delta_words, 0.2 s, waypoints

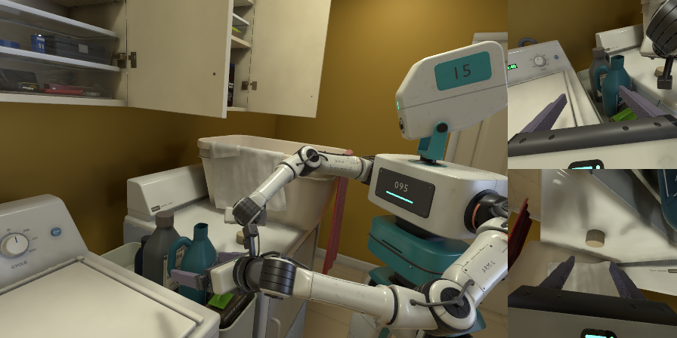R 3 411 953, 0 49 87, -100 0 0, 85. L -99 400 634, -65 37 66, 72 0 70, 128. Camera 510, 2 22 98, 100 -8 0

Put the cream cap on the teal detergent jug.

R left 1 down 32 away 18 cw 3 L right 0
